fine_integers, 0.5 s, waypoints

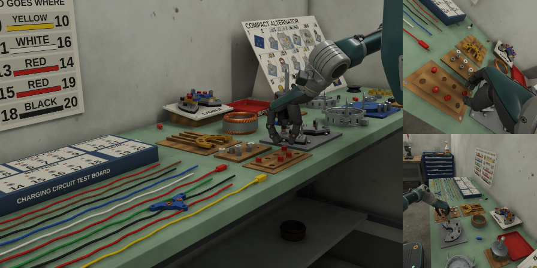R 452 -162 33, -1 0 -100, 100 9 -1, 21, tips 15 29 124, 24 65 125, 6 65 126, -10 40 66, -22 39 59. Base. Camera -178 815 368, 66 -71 -27, -74 -67 -4
45163,-16244,3257,-21108,-23205,92,2080,1515,2910,12391,2380,6490,12536,612,6490,12568,-978,4004,6598,-2159,3930,5944,0,0,0

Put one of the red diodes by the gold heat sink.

45163,-16153,1640,-21109,-23198,87,2095,1479,2926,12393,2379,6496,12535,609,6497,12566,-980,4010,6524,-2144,3930,5948,11,9,3
